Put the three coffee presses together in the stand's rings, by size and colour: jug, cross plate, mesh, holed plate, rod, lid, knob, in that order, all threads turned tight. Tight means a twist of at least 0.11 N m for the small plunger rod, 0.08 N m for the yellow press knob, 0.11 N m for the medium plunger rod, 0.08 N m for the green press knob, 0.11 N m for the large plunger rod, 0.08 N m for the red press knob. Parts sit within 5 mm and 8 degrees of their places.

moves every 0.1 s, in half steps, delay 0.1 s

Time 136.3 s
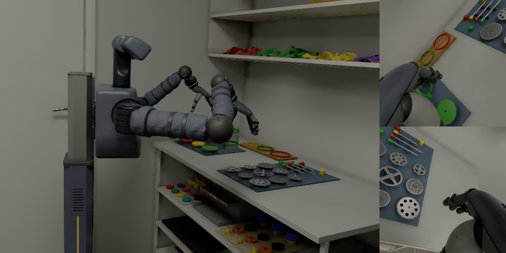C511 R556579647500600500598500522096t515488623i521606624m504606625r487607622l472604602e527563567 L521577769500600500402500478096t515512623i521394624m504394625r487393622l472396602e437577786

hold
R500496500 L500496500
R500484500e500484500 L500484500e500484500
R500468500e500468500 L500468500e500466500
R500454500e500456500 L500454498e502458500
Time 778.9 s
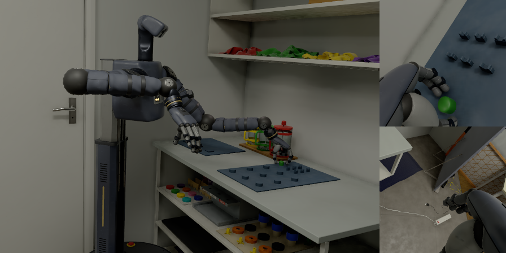C511 R502583589500600500570500428096t515488623i521606624m504606625r487607622l472604602e406532588 L627636750500600500400500503042t515481624i524425625m506424625r490460566l479461560e527595779

Lt500489500i500512500m500513500
Lt500498500i500501500m500502500
Lt500494498i500502499m500503498r500500499l500500499
Lt501488496i499504498m500505497r500500497l501500497
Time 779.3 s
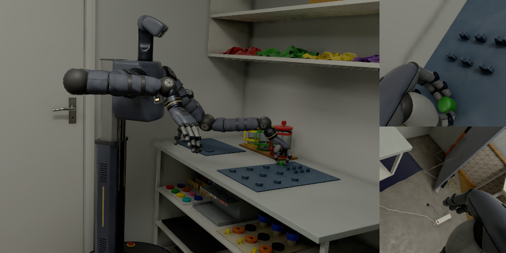C511 R502583589500600500570500428096t515488623i521606624m504606625r487607622l472604602e406532588 L627636750500600500400500503022t515472625i524436626m506436626r490460566l479461560e527595779

Lt501487496i499506498m500507497
Li499506499r500500497
Lr500500497l501500498
Lm499507498l500500498
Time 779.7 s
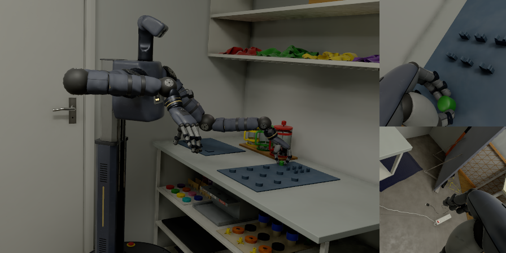C511 R502583589500600500570500428096t515488623i521606624m504606625r487607622l472604602e406532588 L627637750500600500400500503019t516470623i523436625m507435625r490460563l479461557e527595779

Li499506498r500500497l500500498
Lr500500497l500500498
Lt500491498i499504499m500506498l500499498
L500488502t500493498i500503499m500504498r500499497l500499498
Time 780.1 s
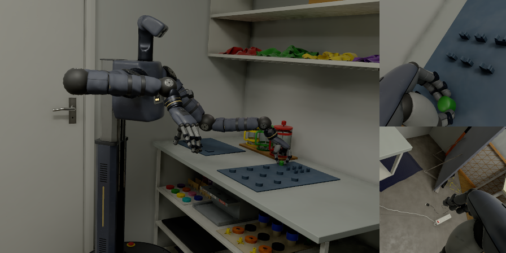C511 R502583589500600500570500428096t515488623i521606624m504606625r487607622l472604602e406532588 L627636750500600500400500503019t516470623i523437625m506436625r490460560l479461554e527595779

L499464504500498500500l500499498
L497440515500492500500
L497422530500484500500r499499499l500499499
L496406544500478500500
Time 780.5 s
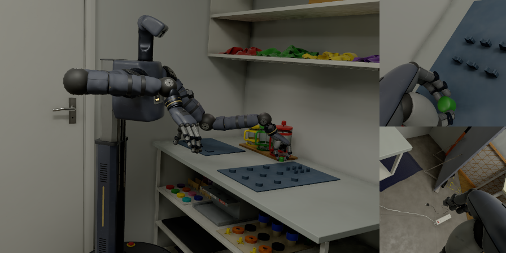C511 R502583589500600500570500428096t515488623i521606624m504606625r487607622l472604602e406532588 L626629752500600500400500501019t516471624i524437625m506436625r491459557l479460552e528594780

L494396551500474500500
L493394555500472502500t500490498i499504499m500505499r500498499
L493394557500472502500t500489497i499505499m500506498
L493400565500468502500t500488497
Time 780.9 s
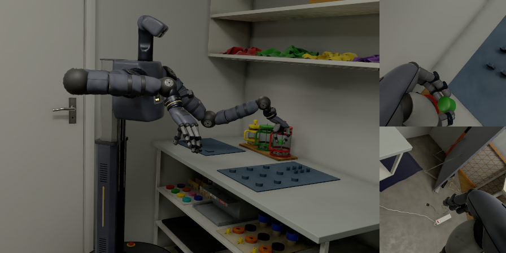C511 R502583589500600500570500428096t515488623i521606624m504606625r487607622l472604602e406532588 L625608762500600500402500482019t515471624i524437625m506436625r490458556l478459551e531590784

L489412577500462500500t500488497i499506498m500507497l500499500
L489428591500454500500
L488446606500448502500
L488466614500444502500
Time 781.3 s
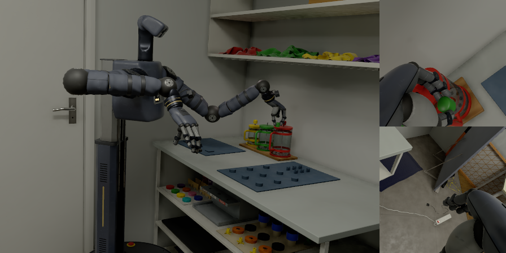C511 R502583589500600500570500428096t515488623i521606624m504606625r487607622l472604602e406532588 L623588779500600499411500455019t515470624i523437625m506436625r490457556l478458551e535583788

L487488616502440501500e502480534
L485506619502440500500
L485514619500440500500
L485516610500444500500
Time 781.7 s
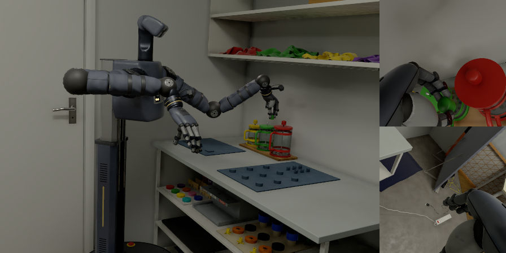C511 R502583589500600500570500428096t515488623i521606624m504606625r487607622l472604602e406532588 L619585804500600500439500421019t515470624i523438625m506436625r490457556l478458551e536579795

L488514597502450501500t502487497m500507498
L490512578502460501500
L493508557500470500500
L496506534500482500500
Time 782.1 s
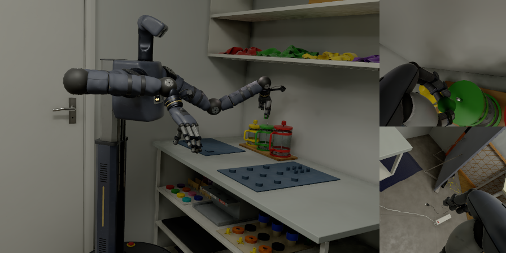C511 R502583589500600500570500428096t515488623i521606624m504606625r487607622l472604602e406532588 L616588826500600500473500404019t515470624i523437625m506436625r490457556l478458551e536575799

L497502515
hold
L500498498502500500500
hold
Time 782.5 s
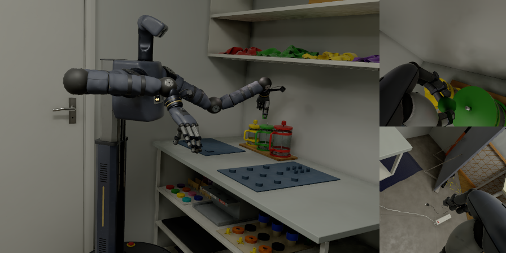C511 R502583589500600500570500428096t515488623i521606624m504606625r487607622l472604602e406532588 L615589831500600500481499402019t516470624i523437625m506436625r490457556l478458551e537573800

hold
hold
L516504490
L528510479499500502500
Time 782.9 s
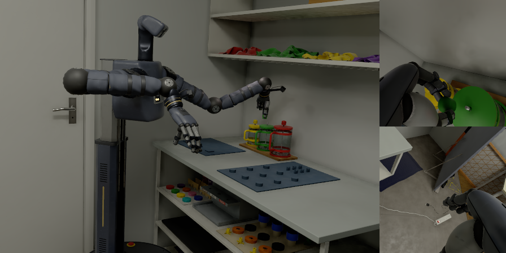C511 R502583589500600500570500428096t515488623i521606624m504606625r487607622l472604602e406532588 L615588830500600500481500402019t516470624i523437625m506436625r490457556l478458551e537574800

L523516482
L512520491
L503514497
hold
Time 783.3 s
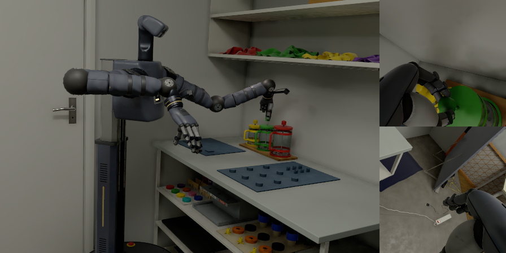C511 R502583589500600500570500428096t515488623i521606624m504606625r487607622l472604602e406532588 L620592827499600500481499402019t516470624i523437625m506436625r490457556l478458551e539571797

hold
hold
hold
L500502500
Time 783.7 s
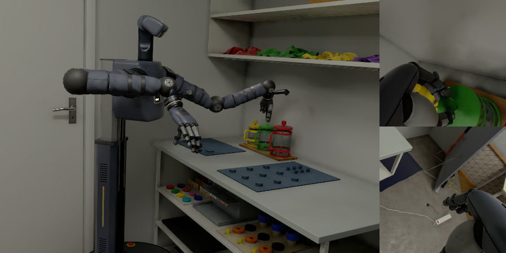C511 R502583589500600500570500428096t515488623i521606624m504606625r487607622l472604602e406532588 L620592827499600500481499402019t516470624i523437625m506436625r490457556l478458551e539571797

L500506502
L500510500
L500510500
L500508500
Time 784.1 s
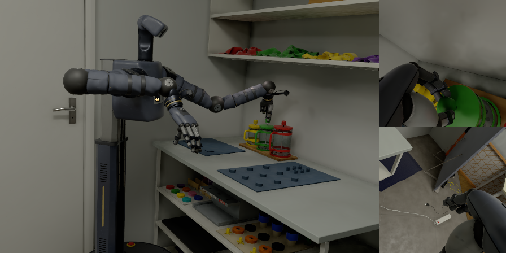C511 R502583589500600500570500428096t515488623i521606624m504606625r487607622l472604602e406532588 L620594827499600500481499402019t516470624i523437625m506436625r490457556l478458551e539572797

L500508500
Lt500487496
hold
hold
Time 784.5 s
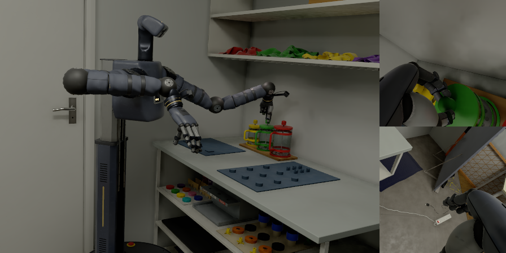C511 R502583589500600500570500428096t515488623i521606624m504606625r487607622l472604602e406532588 L620595827499600500481499402019t515470624i523437625m506436625r490457556l478458551e539572796

L500504500500506500500
L500504500500538500500
L500506500498574500500
L499506502498590500500
